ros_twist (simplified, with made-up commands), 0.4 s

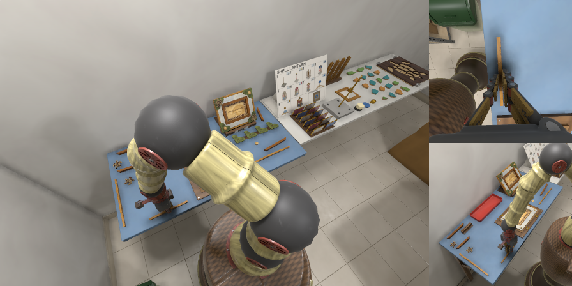R 360 208 27, 0 0 -100, 100 -8 0, 8. Base. Camera 38 157 899, 50 -30 -81, -52 -86 0

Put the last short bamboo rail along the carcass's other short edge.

twist: {linear: {x: 0.002, y: -0.003, z: 0.026}, angular: {x: 0.00, y: 0.00, z: 0.00}}
gripper: {position: 0.000}
cmd_vel: {linear: {x: 0.000, y: 0.000}, angular: {z: 0.000}}
